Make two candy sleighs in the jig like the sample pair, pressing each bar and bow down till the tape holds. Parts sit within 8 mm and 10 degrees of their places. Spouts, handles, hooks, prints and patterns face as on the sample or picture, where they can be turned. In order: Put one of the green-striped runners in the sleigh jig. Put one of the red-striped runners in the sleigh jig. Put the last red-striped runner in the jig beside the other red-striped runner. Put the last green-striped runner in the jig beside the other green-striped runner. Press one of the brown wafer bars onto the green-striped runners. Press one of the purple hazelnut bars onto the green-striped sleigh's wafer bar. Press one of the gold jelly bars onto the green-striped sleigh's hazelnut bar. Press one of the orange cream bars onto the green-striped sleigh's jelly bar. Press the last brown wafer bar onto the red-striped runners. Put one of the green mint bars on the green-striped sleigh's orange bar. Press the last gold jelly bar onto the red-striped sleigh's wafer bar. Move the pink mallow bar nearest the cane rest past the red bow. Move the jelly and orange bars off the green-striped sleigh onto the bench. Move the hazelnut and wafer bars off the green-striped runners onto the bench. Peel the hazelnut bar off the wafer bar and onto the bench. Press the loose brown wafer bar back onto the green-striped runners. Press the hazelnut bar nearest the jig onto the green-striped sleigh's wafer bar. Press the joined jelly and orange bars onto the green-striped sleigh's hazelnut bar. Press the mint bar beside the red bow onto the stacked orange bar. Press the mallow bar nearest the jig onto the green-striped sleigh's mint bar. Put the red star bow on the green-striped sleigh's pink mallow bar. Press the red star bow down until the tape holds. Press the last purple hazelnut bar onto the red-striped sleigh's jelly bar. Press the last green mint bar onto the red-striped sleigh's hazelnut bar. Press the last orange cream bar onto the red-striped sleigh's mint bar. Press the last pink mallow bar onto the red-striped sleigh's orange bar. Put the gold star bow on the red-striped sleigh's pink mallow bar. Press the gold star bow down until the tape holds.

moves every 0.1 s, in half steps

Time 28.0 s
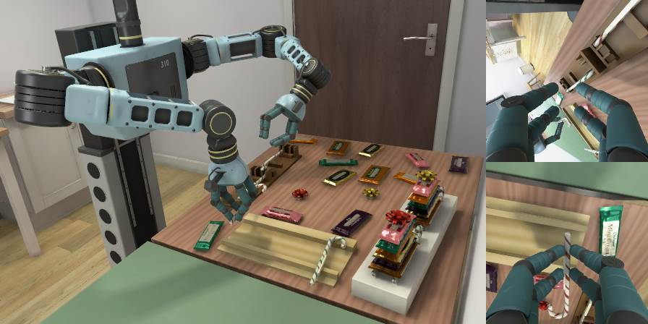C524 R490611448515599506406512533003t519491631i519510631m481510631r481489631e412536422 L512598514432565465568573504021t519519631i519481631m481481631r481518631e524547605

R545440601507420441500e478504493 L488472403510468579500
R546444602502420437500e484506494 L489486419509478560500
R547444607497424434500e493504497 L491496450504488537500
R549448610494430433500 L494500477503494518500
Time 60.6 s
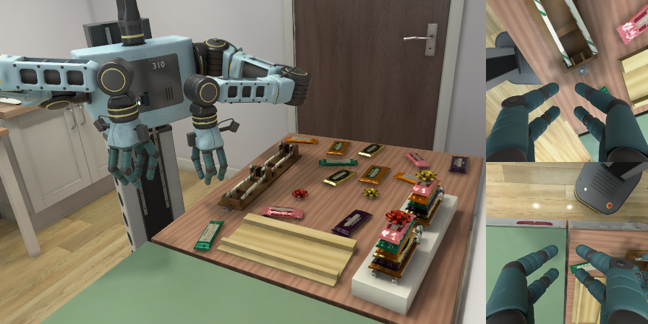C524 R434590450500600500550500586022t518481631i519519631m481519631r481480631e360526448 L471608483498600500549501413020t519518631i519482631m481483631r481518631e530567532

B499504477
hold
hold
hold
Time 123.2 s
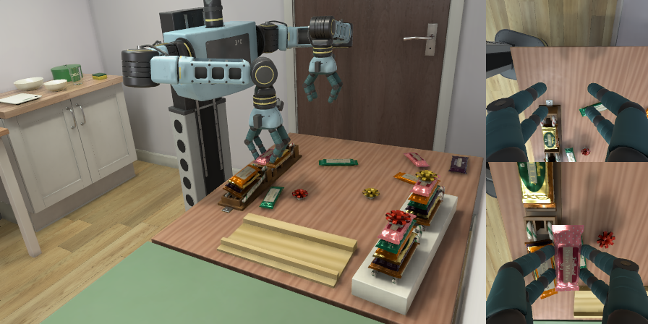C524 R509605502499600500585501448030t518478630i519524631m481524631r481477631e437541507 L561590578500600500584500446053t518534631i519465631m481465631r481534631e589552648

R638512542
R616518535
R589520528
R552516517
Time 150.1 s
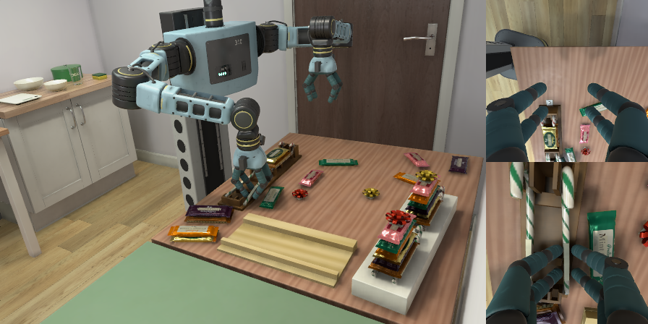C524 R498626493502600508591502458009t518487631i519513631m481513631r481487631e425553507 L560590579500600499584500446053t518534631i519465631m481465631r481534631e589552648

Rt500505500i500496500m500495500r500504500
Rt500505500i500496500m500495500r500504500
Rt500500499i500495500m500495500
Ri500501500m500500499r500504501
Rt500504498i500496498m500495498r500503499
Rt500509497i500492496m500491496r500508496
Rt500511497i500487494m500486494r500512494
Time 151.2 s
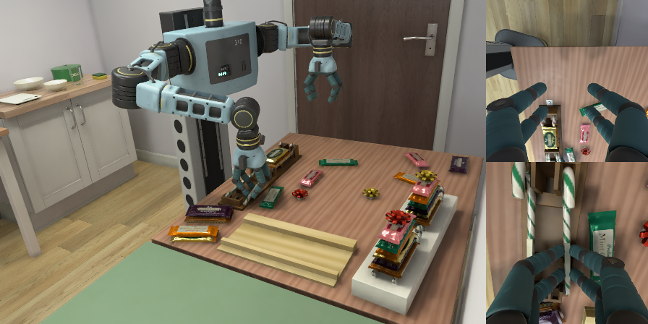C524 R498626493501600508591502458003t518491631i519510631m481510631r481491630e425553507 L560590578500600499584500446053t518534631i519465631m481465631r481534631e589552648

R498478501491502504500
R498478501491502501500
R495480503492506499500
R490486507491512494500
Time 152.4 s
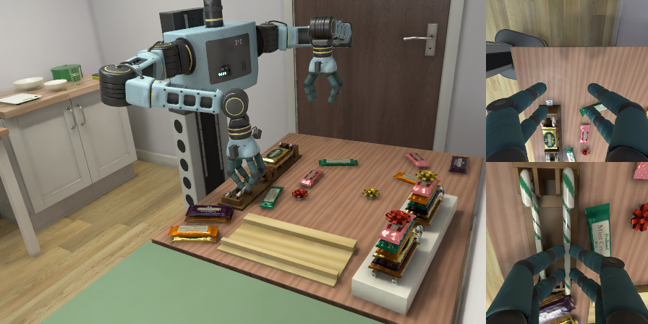C524 R495621495507600495585491448002t518491631i519510631m481510631r481491630e417551509 L561590579500600499584500446053t518534631i519465631m481465631r481534631e589552648

hold
hold
R498498501498500501500
R497500500
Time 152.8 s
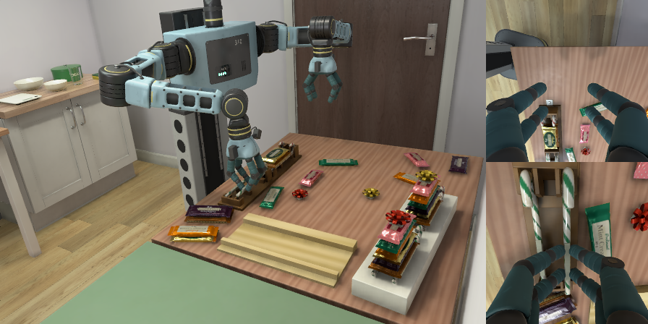C524 R495621495508600495584491447002t518491631i519510631m481510631r481491630e417552509 L560590579500600499584500446053t518534631i519465631m481465631r481534631e589552648

R498510501
R498520501
R500522503
R500516503
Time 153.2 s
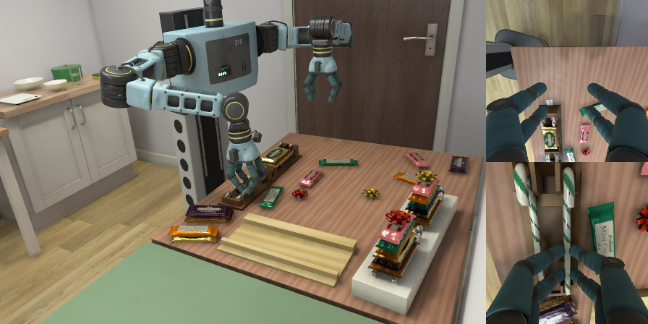C524 R495624495507600495584491447002t518491631i519510631m481510631r481491630e417552509 L560590579500600499584500446053t518534631i519465631m481465631r481534631e589552648

R500510503
hold
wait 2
Rt500504498i500494497m500493497r500506497
Rt500501500i500501500m500501500r500501500
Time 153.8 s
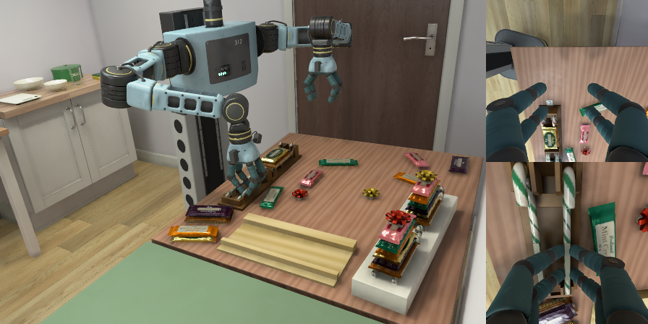C524 R495625495507600495584491447003t518491631i519510631m481510631r481491630e417553509 L560590579500600499584500446053t518534631i519465631m481465631r481534631e589552648

Rt500498500i500502500m500502500r500498500
Rt500496500i500504500m500504500r500496500
R498502501t500493500i500506500m500506500r500493500
Rt500493500i500507500m500506500r500492500
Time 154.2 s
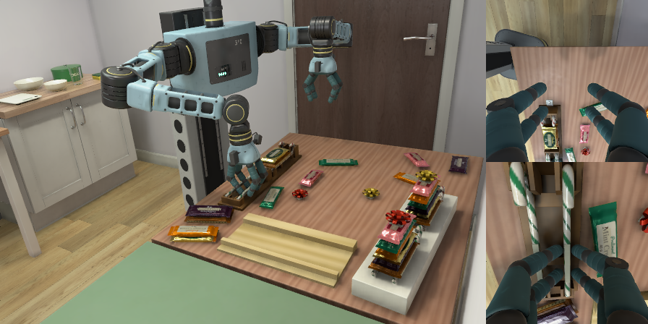C524 R495625495507600495584491447013t518486631i519515631m481515631r481486631e417553509 L561590578500600500584500446053t518534631i519465631m481465631r481534631e589552648

Rt500496500i500504500m500504500r500496500
Ri500501500m500501500
R500498503
hold
R500496503
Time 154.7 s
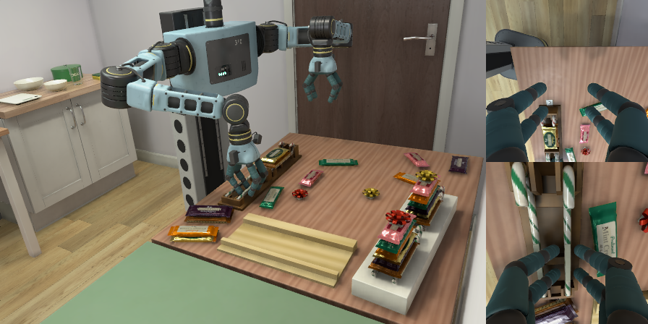C524 R495625495507600495584491447018t518483631i519517631m481517631r481483631e417553509 L560590579500600499584500446053t518534631i519465631m481465631r481534631e589552648

R500494503
R498486501
R497478502
R497466502
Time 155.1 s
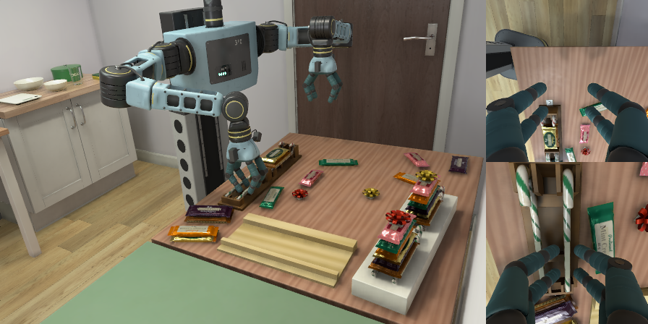C524 R495623495507600495584491447018t518483631i519517631m481517631r481483631e417552509 L560590579500600499584500446053t518534631i519465631m481465631r481534631e589552648

R496456505
R496458505
R498472504
hold
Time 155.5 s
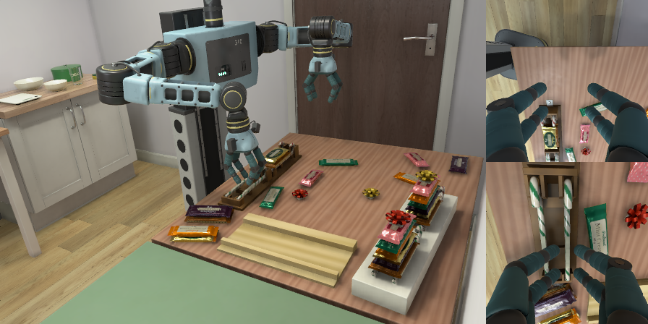C524 R494617495507600495584491447018t518483631i519517631m481517631r481483631e415551509 L560590579500600499584500446053t518534631i519465631m481465631r481534631e589552648

hold
hold
R481496484503518500500t500494500i500506501m500506500r500494501
R462494468506540501500t500482500i500518501m500518500r500482501
R444492449507566503500t500476500i500525500m500524500r500476500
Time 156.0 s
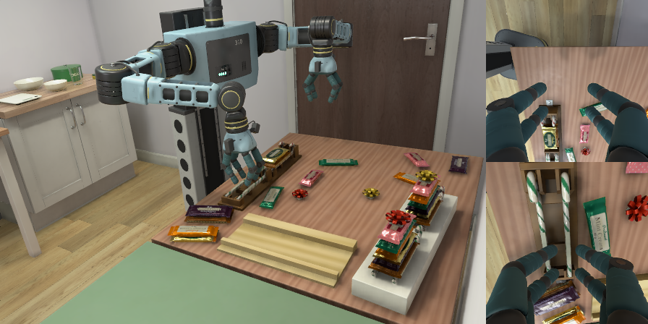C524 R492617493507600496580492440028t518477631i519522631m481522632r481478631e414551510 L561590579500600499584500446053t518534631i519465631m481465631r481534631e589552648

R434492439507584503500e468494510
R429494435507596503500e468496510
R429500435507600503500r500494500e473498510
R429508435505600504500i500502500e479502508
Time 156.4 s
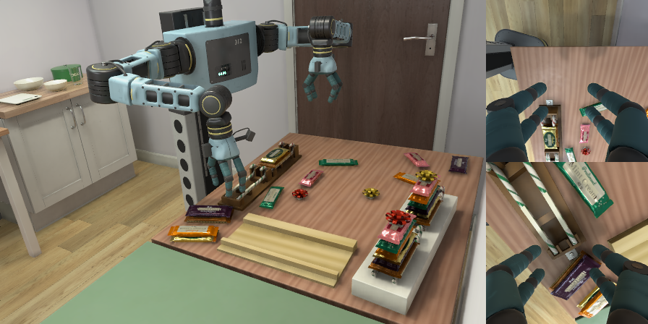C524 R481616482504600498540497408067t518459631i519541631m481541631r481459631e408550512 L560590579500600499584500446053t518534631i519465631m481465631r481534631e589552648

R430518437506598505500e485502506
R441530449503584505500m500501500
R456536463502564503500
R476528480500538503500
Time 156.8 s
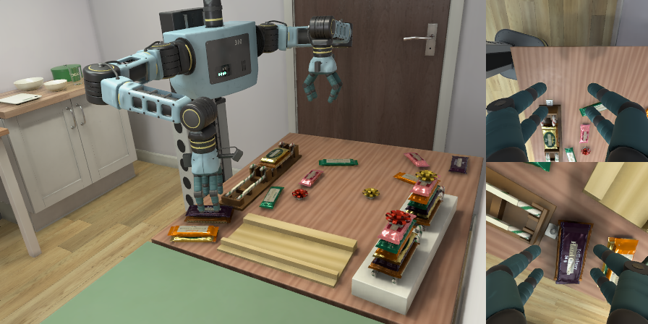C524 R470620473501600500490500400068t518458631i519542631m481541631r481458631e406551513 L560590578500600499584500446053t518534631i519465631m481465631r481534631e589552648

hold
R497504500
hold
hold
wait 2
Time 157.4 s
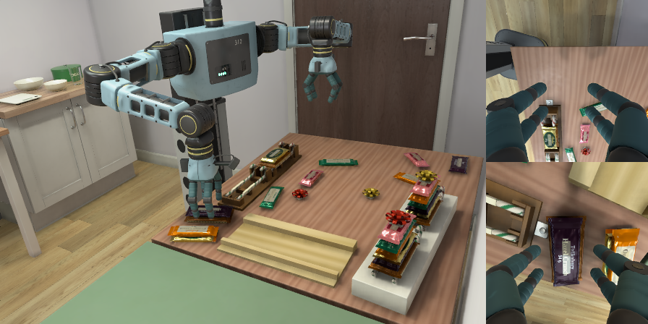C524 R469622472500600500483500402068t518458631i519542631m481542631r481458631e406551513 L560590578500600499584500446053t518534631i519465631m481465631r481534631e589552648

hold
R502498503
hold
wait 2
R495512503
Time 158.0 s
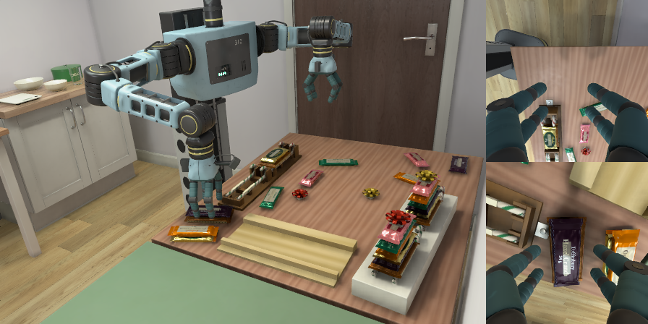C524 R469622472500600500483500402068t518458631i519542631m481542631r481458631e406551513 L560590578500600499584500446053t518534631i519465631m481465631r481534631e589552648

R492526506
R492536506
R493534505
R497524502
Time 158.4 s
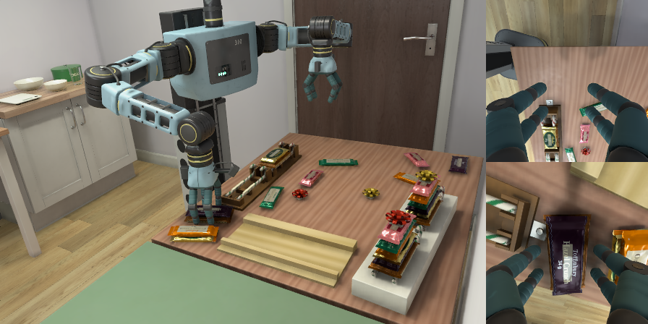C524 R468628472500600500483500402068t518458631i519542631m481542631r481458631e406552513 L560590578500600499584500446053t518534631i519465631m481465631r481534631e589552648

hold
R500502503
hold
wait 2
R501500502t500505500i500495500m500496500r500505500
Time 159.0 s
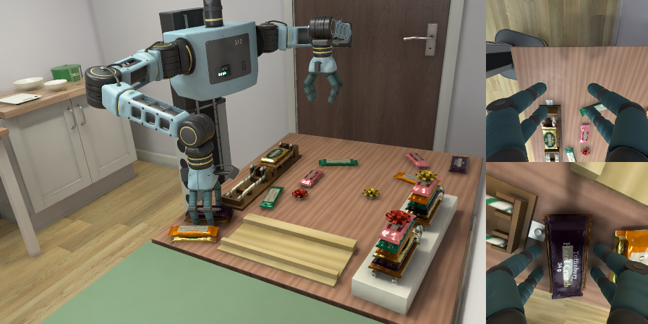C524 R468629472500600500483500402068t518458631i519542631m481542631r481458631e406553513 L560590579500600499584500446053t518534631i519465631m481465631r481534631e589552648

R501504502
Rt500505500i500495500m500496500
Rt500505500i500495500m500495500r500505500
Rt500505500i500495500r500505500
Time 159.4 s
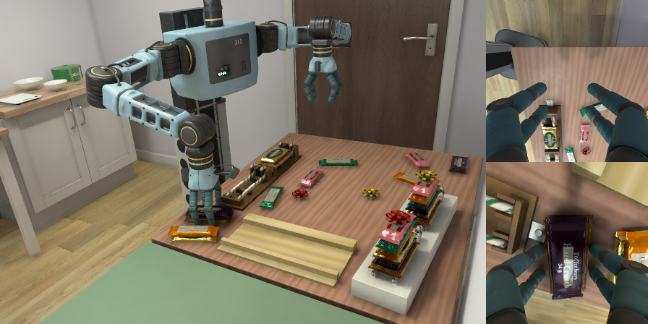C524 R468629472500600500483500402057t518464631i519537631m481539631r481461631e406553513 L560590579500600499584500446053t518534631i519465631m481465631r481534631e589552648

Rt500505500i500495500m500495500r500505500
Rt500505500i500495500m500495500r500505500
Rt500505500i500499500r500505500
Rt501500500m500495500r500505500
Rt500499500m500495500r500499500
R498500501t500499500r500499500
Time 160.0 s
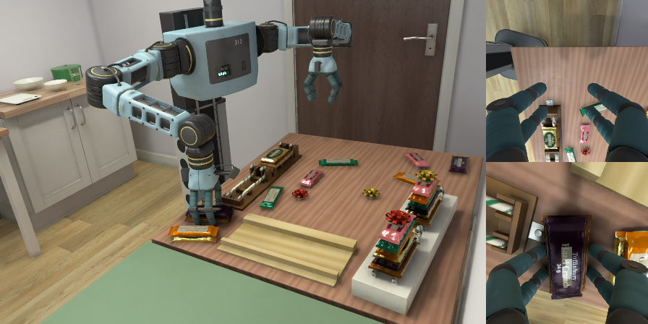C524 R468629472500600500483500402053t519466631i519535631m481536631r481465631e407553513 L560590579500600499584500446053t518534631i519465631m481465631r481534631e589552648

R498490501m500495500
R498462504500494500500m500495500
R503430508500484500500t500502500i500497500m500498500r500503500
R519408526500454500500t500506499i500492499m500494499r500509499
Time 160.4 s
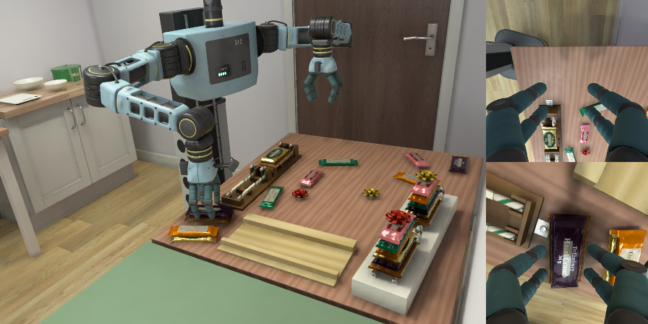C524 R469622473500600500488500401052t519466631i519534631m481532631r481465631e405552513 L560590578500600500584500446053t518534631i519465631m481465631r481534631e589552648

R537406545500424500500t500510499i500486498m500489498r500515498
R556430565500400500500t500504500i500496500m500495500r500504500
R570462578500388500500t500504500i500496500m500496500r500504500
R578490589501386502500t500504501i500497501m500496501r500503501e543492481 Le501500502
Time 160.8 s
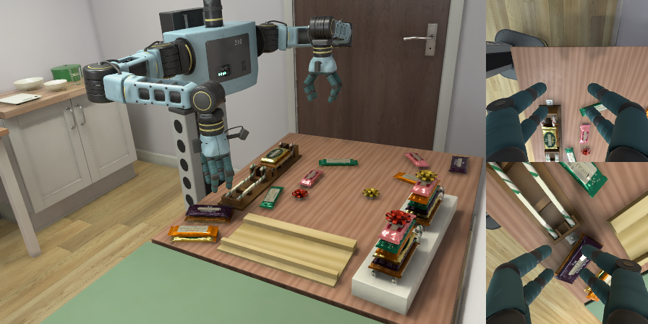C524 R478612483500600499543499409037t519473631i519526631m481525631r481473631e406550513 L560590579500600500584500446053t518534631i519465631m481465631r481534631e589552648

R579508591501388502500e550494481
R570520581500406500500t500504500i500496500m500496500r500504500e553498482
R556524565502430499500t500505500i500495500m500495500r500505500
R535520542502458499500t500505500i500495500m500495500r500505500
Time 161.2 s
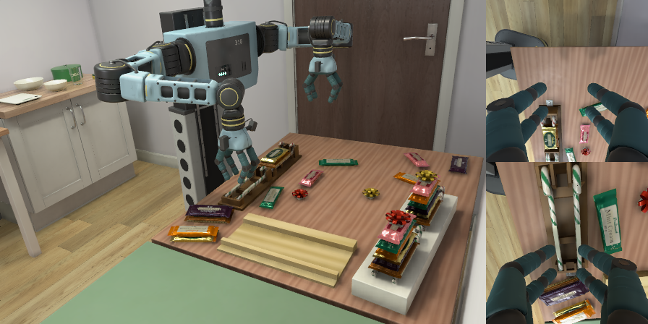C524 R490615495500600500582500443026t519479631i519521631m481520631r481478631e414549509 L561590579500600499584500446053t518534631i519465631m481465631r481534631e589552648

Rt500505500m500495500
Rt500505500i500495500m500495500r500504500
Rt500505500i500495500m500495500r500504500
Rt500505500m500495500r500504500
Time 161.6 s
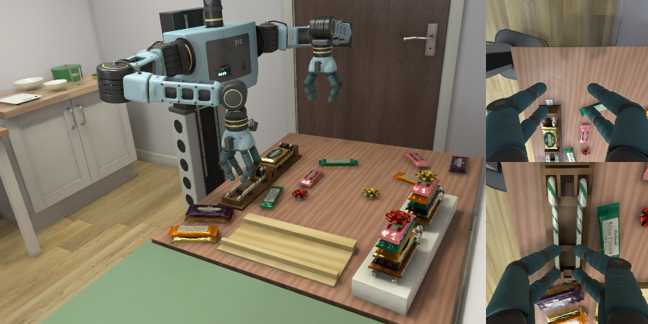C524 R491616497500600500585500447015t519485631i519516631m481514631r481483631e416550509 L560590579500600499584500446053t518534631i519465631m481465631r481534631e589552648

Rt500505500i500495500m500495500r500504500
Rt500505500i500495500m500495500r500504500
Rt500505500m500495500r500504500
Rt500505500i500495500m500495500r500504500
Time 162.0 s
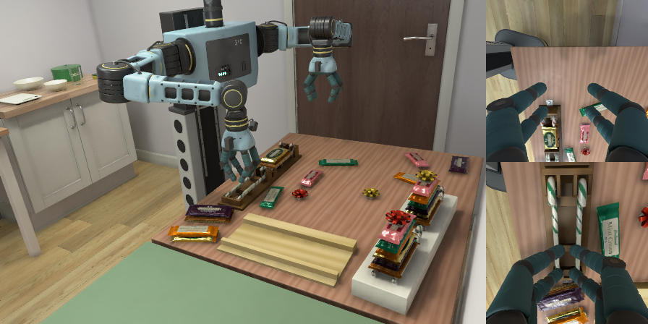C524 R491616497500600500585500447004t519491631i519511631m481509631r481487631e416550509 L560590579500600499584500446053t518534631i519465631m481465631r481534631e589552648

Rt500503500i500498500m500497500r500502500
R489498491500512500500t500485500i500513500m500515500r500488500
R473496475500530500500t500472500i500526500m500528500r500476500
R455496454500554500500t500472500i500530500m500532500r500472500
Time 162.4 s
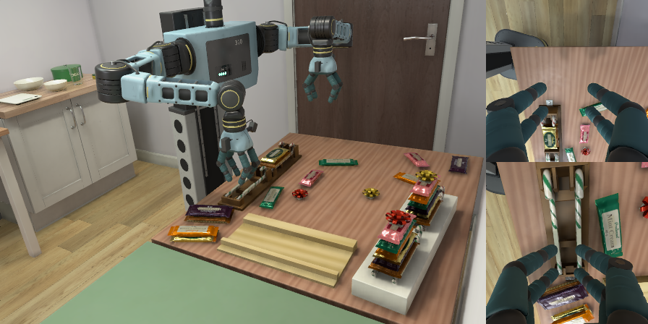C524 R489616495500600500581500442022t519480632i519519631m481518632r481480631e415550509 L561590579500600499584500446053t518534631i519465631m481465631r481534631e589552648

R440494440500576500500t500479500r500479500
R434496432500592500500t500489499
R432500433498598501500
R432508433498602501500
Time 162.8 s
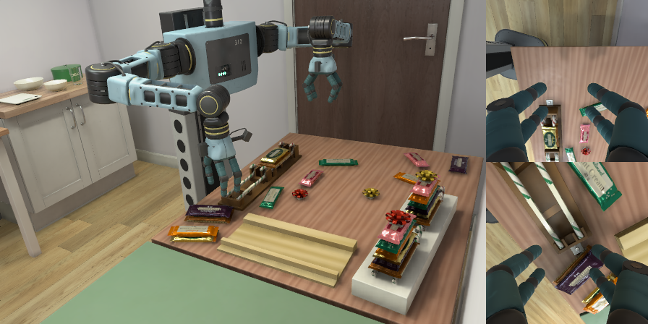C524 R478616483500600501539500408065t519459631i519540631m481540631r481460631e408550512 L560590579500600499584500446053t518534631i519465631m481465631r481534631e589552648

R432516433498602501500
R440526440498590501500
R455536454498572501500
R470534472498548501500
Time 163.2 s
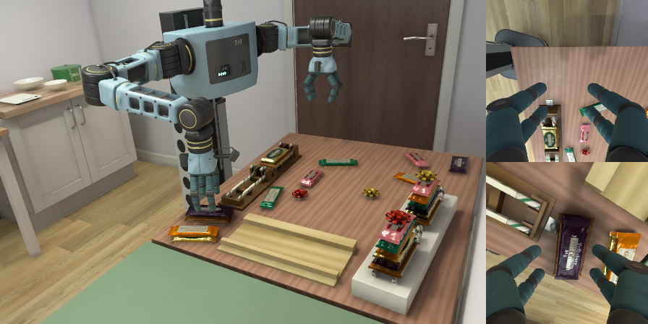C524 R468620473500600500490500401065t519459631i519541631m481540631r481459631e404551513 L560590578500600499584500446053t518534631i519465631m481465631r481534631e589552648

R486522488
hold
hold
hold
R508506504496504498500t500506500i500495500m500495500r500505500
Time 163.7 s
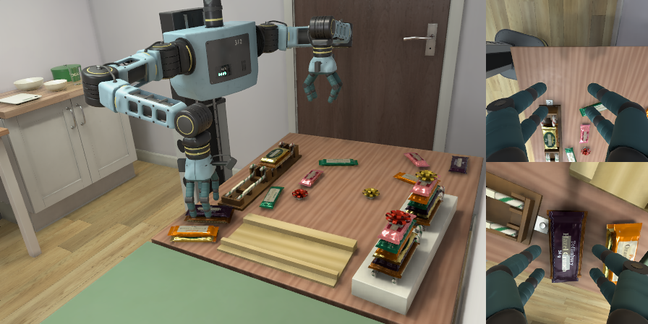C524 R467622472500600500483500402065t519459631i519541631m481540631r481459631e404552514 L560590579500600499584500446053t518534631i519465631m481465631r481534631e589552648

R513514505493508500500
R513520505i500495500
R507520503496504501500t500501500i500499500m500499500r500501500
R502516503t500504500i500493499m500494499r500506499e503496498
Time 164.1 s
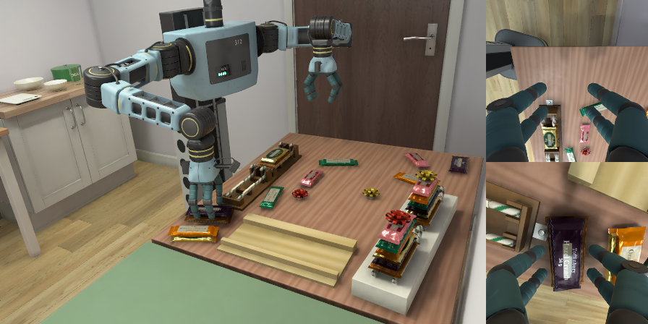C524 R469625472500600497479497402056t519464631i519536631m481536631r481464631e405553513 L560590578500600499584500446053t518534631i519465631m481465631r481534631e589552648

R500510503t500502500i500497500m500497500r500503500
Rt500504500i500495500m500495500r500505500
Rt500500501i500501500m500500501r500500501
Ri500501500m500501500r500499500
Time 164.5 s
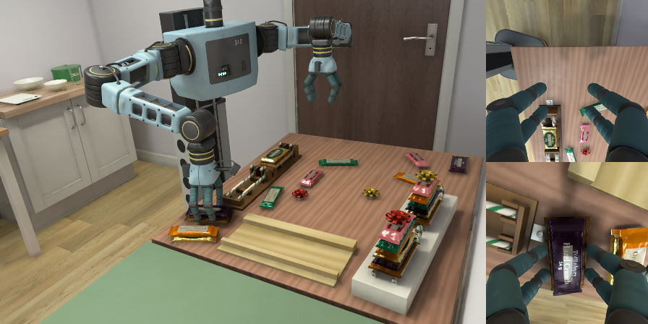C524 R469627473500600497479497402049t519467631i519532631m481532631r481467631e406552513 L560590579500600499584500446053t518534631i519465631m481465631r481534631e589552648

Rt500499500r500499500
hold
hold
Rt500505500i500495500m500495500r500505500
hold
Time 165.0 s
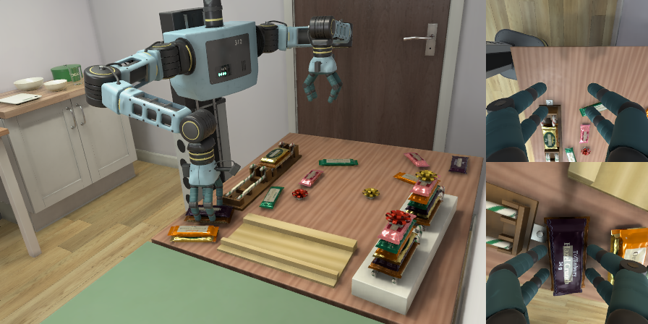C524 R469627473500600497479497402050t519467631i519533631m481533631r481467631e406552513 L560590579500600499584500446053t518534631i519465631m481465631r481534631e589552648

Rt500505500m500495500r500505500
Rt500501500i500500501m500495500r500502500
Rt500502499i500497499m500497499r500504499
Rt500506498i500491498m500492498r500509498
Rt500509498i500486497m500487497r500514497
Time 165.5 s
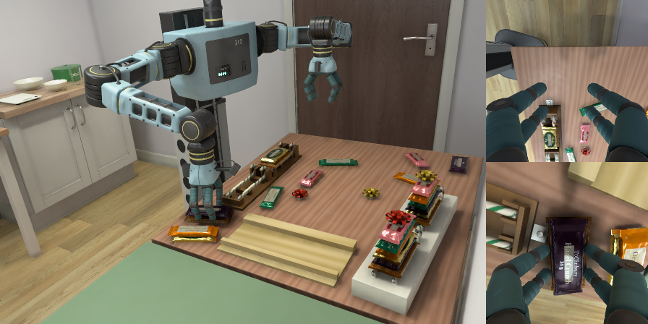C524 R469627473500600497479497402043t519471631i519530631m481530631r481470631e406552513 L560590579500600499584500446053t518534631i519465631m481465631r481534631e589552648

Rt500509498i500486497m500486497r500514497
R498502501t500507499
R500504503
R500506503
hold
R500502503
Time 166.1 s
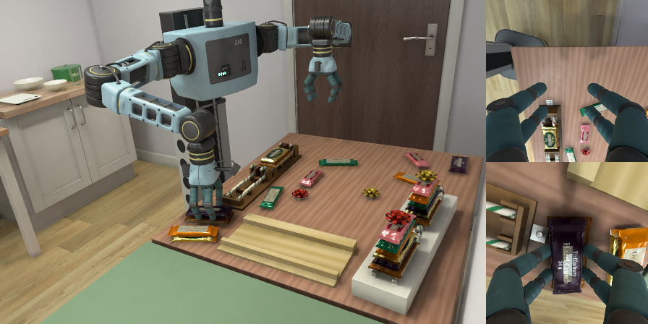C524 R469627472500600496479496402038t519473630i519528630m481528631r481473631e406552513 L560590579500600499584500446053t518534631i519465631m481465631r481534631e589552648

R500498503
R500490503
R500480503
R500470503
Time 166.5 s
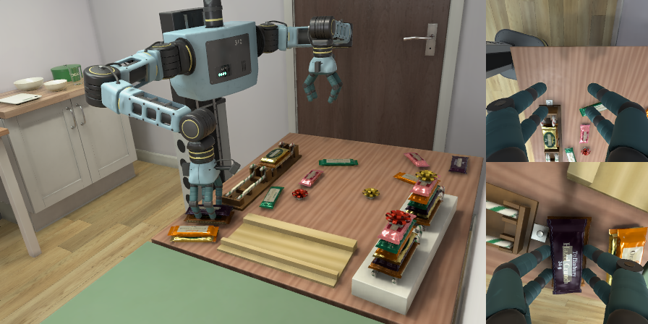C524 R469625472500600496479496402038t519473630i519528630m481527631r481473631e405552513 L560590578500600500584500446053t518534631i519465631m481465631r481534631e589552648

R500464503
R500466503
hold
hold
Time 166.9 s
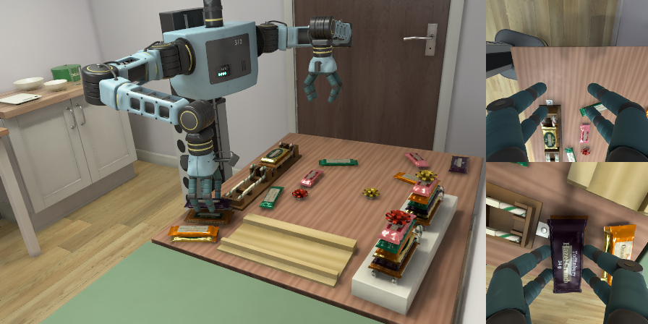C524 R469621473500600497479497402038t519473630i519528630m481527631r481473631e405551513 L560590579500600499584500446053t518534631i519465631m481465631r481534631e589552648

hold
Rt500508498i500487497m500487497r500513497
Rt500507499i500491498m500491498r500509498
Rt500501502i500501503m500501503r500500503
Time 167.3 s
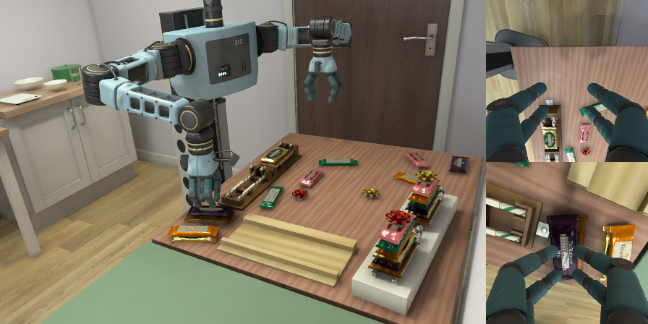C524 R469621472500600497479497402016t519482629i519514628m481514628r481486628e405551513 L560590579500600499584500446053t518534631i519465631m481465631r481534631e589552648

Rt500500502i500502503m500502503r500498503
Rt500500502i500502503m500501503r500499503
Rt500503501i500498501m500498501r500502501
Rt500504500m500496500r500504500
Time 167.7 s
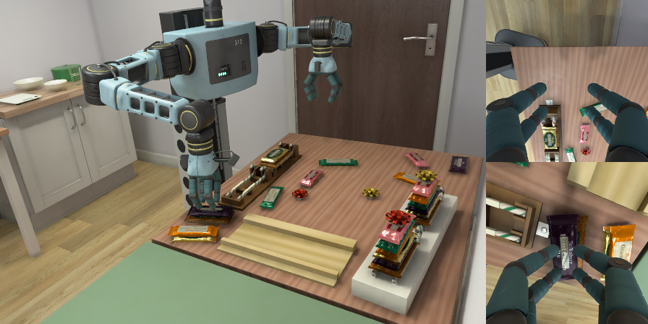C524 R469621472500600497479497402017t519483631i519516631m481515631r481485631e405551513 L560590579500600499584500446053t518534631i519465631m481465631r481534631e589552648

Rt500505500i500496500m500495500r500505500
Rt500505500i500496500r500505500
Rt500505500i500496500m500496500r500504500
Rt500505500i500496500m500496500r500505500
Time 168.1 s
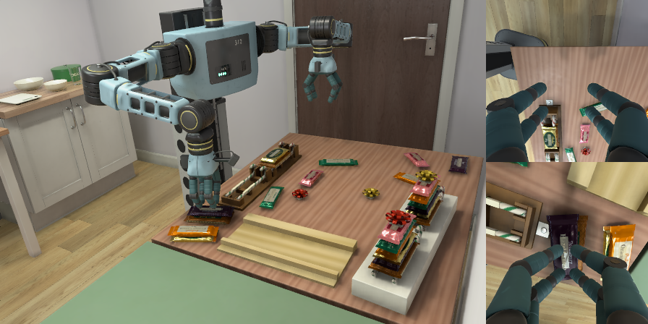C524 R469621472500600497479497402007t519489631i519512631m481511631r481490631e405551513 L560590579500600499584500446053t518534631i519465631m481465631r481534631e589552648

Rt500505500i500496500m500496500r500505500
Rt500505500i500496500m500496500
Rt500496500i500505500m500506500r500494500
R504500502502496499500t500481500i500518500m500518500r500480500
